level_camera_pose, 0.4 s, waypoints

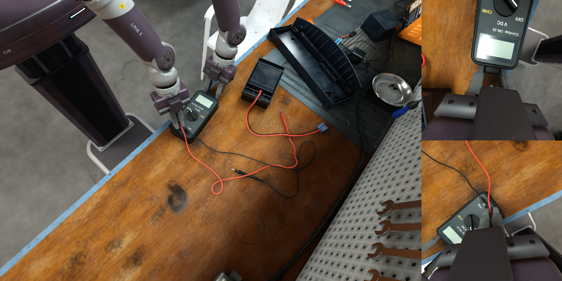R -63 627 324, 16 94 -30, -87 -1 -49, 8. L 46 670 467, -19 94 -29, -84 0 54, 36. Camera 693, 6 92 39, 100 -6 0
R484657331516594470413499451008 L512667367481594471416500554036

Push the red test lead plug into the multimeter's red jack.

R484659331516594470413499451000 L512668367481594471416500555000
